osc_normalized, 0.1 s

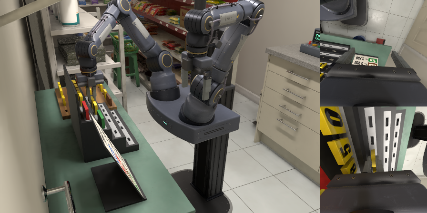R 474 -73 171, 0 0 -100, -99 10 0, 11. L 241 361 331, 0 0 -100, 0 100 0, 110. Base. Camera 788 1098 724, -44 -78 -45, -87 49 0

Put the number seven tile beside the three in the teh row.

[0.000, 0.000, 0.000, 0.000, 0.000, 0.000, 0.53, 0.000, 0.000, 0.000, 0.000, 0.000, 0.000, -1.00, 0.000, 0.000, 0.000]
